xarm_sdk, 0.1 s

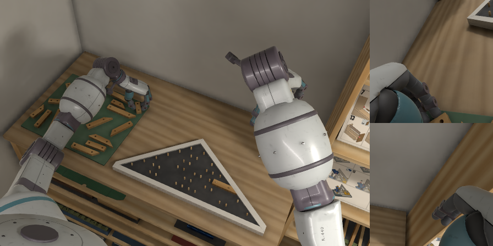R 716 60 569, 0 0 -100, 100 0 0, 119, tips 21 -14 152, 30 130 154, 6 130 155. L 679 692 30, -1 0 -100, -88 48 1, 19, tips 21 -37 154, 34 -77 155, 9 -77 155. Base. Camera 54 -342 1391, 41 48 -78, 78 -62 3
right.set_servo_cartesian([716.2, 60.3, 568.8, 179.9, -0.3, 90.0])
right.set_gripper_position(850)
right.move_thumb(21.3, -13.6, 151.9)
right.move_index(29.9, 129.6, 153.6)
right.move_middle(5.7, 130.3, 154.5)
left.set_servo_cartesian([678.7, 692.3, 30.3, 179.2, -0.2, -118.6])
left.set_gripper_position(139)
left.move_thumb(21.2, -36.9, 154.0)
left.move_index(34.2, -77.0, 155.1)
left.move_middle(9.4, -76.5, 155.4)
base.move(0.0, 0.0, 0.0)

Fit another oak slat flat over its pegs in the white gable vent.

right.set_servo_cartesian([716.2, 60.3, 568.5, 179.9, -0.3, 90.0])
left.set_servo_cartesian([678.7, 692.3, 31.8, 179.1, -0.2, -118.6])
left.set_gripper_position(28)
left.move_thumb(21.3, -42.2, 152.6)
left.move_index(33.1, -74.9, 154.1)
left.move_middle(9.4, -73.5, 153.6)
base.move(-0.1, -0.1, 0.0)
